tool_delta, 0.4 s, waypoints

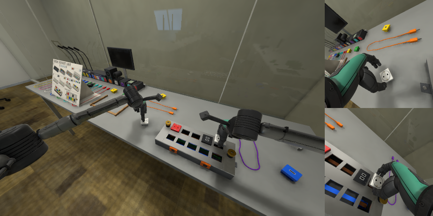R 245 397 289, 0 100 0, 48 0 88, 40, tips 15 20 124, 24 75 125, 6 75 125, -10 42 56, -22 42 51. L -112 410 464, 0 100 0, 10 0 -100, 55, tips 15 -12 124, 24 -82 126, 6 -82 125, -10 -40 66, -22 -39 60. Base. Head 5 29. Camera 1280, -1 61 79, 100 1 0

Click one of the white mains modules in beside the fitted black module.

R497498513500501500485t502521495i499489498m499490497r500500500l501500500 L500500500500500500501t500500500i500499500m500500501r500500500l500500500 B500500500
